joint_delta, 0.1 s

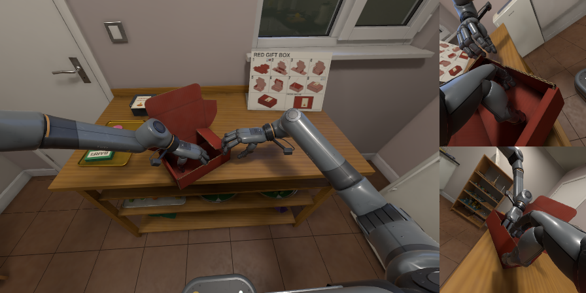R joints 25 41 -18 99 109 -72 -63, 531 -86 931, 0 54 -84, 0 84 54, 51, tips 17 13 124, 27 81 125, 6 80 124, -16 85 122. L joints 92 58 -122 95 -19 26 93, 517 68 868, 0 -1 -100, -12 99 -1, 64, tips 17 -2 123, 27 -81 124, 6 -84 124, -16 -86 121. Torso joints 650. Base. Head -4 47. Camera 125 -7 1405, 68 -5 -73, -7 -100 0

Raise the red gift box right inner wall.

R520500501464511484489503t500500500i500500500m500506501r500501500 L477491506487503500483486t500491500i500497500m500499501r500500500 T499 B500500500
